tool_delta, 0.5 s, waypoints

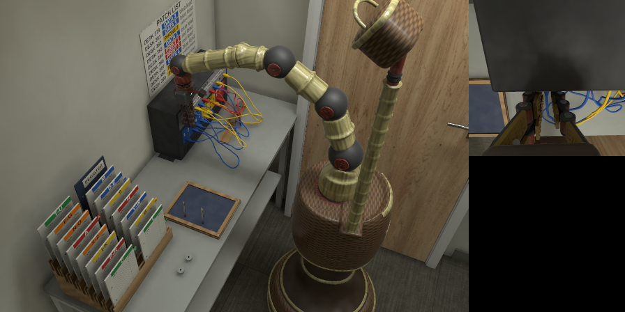R -182 1299 1507, 9 100 -4, 39 0 92, 13. Camera 2308, 0 71 71, 100 0 0

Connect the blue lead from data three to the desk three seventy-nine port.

R504500500500499500487
